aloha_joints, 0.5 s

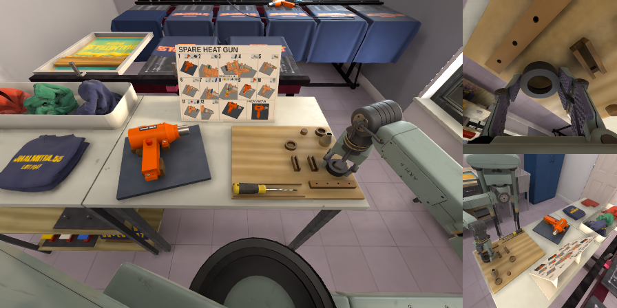R joints 78 90 -83 113 -98 89 -122, 696 -190 34, 21 -9 -97, 39 92 0, 60. Torso joints 611. Base. Head 20 50. Camera 228 26 536, 60 22 -77, 34 -94 0
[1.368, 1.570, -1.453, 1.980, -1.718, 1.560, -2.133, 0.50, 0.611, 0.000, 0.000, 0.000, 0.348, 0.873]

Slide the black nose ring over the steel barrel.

[1.364, 1.600, -1.413, 1.971, -1.675, 1.585, -2.137, 0.44, 0.611, 0.000, 0.000, 0.000, 0.349, 0.873]
